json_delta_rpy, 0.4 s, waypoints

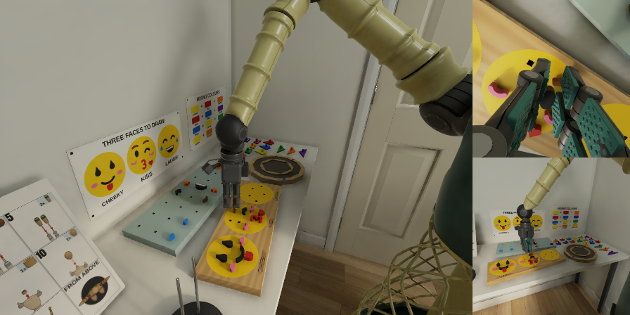R 667 -301 81, 0 -1 -100, -16 -99 1, 15. Base. Camera 751 277 510, -15 -89 -43, -99 16 0

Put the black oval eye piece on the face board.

{"arm": {"position": {"x": -3.6, "y": 30.7, "z": -17.7}, "rotation": {"roll": 0.4, "pitch": 0.2, "yaw": -16.1}, "grip": 0.08}, "base": {"forward": 0.1, "left": 0.0, "turn_left": 0.0}}
